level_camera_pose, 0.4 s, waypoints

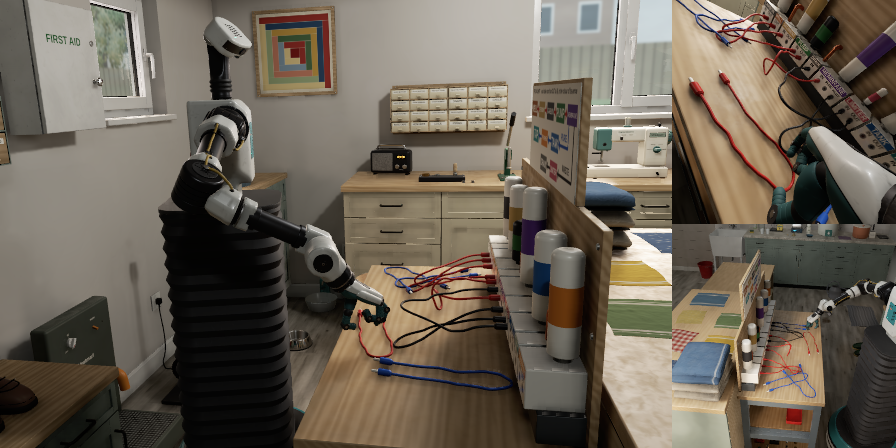R 50 539 1243, 0 100 0, 95 0 32, 28, tips 16 17 107, 16 76 107, 7 44 74, -10 41 66, -21 39 59. Base. Camera 593, -1 22 98, 100 4 0
R513635561500600500595500532028t500500500i500500500m500500500r500500500l500500500 B500500500

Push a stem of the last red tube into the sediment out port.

R510634567504600494583500556015t501511500i501490499m499500500r500500501l501500499
